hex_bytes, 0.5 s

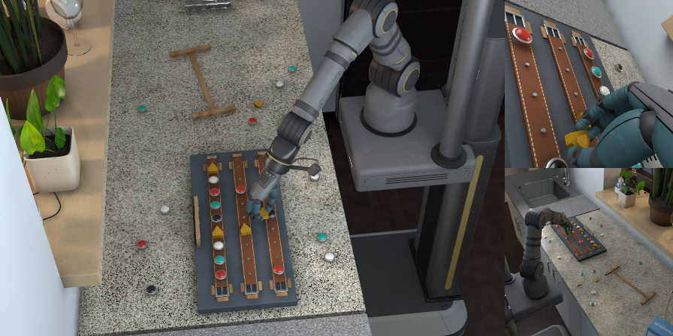R -14 1421 1224, 0 100 0, -76 0 -65, 15, tips 12 26 104, 20 53 104, 4 54 105. Base. Camera 1481, -2 72 69, 100 3 0

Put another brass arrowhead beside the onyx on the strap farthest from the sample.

8BD809879800800800FF7800800800800800800800800800800800800
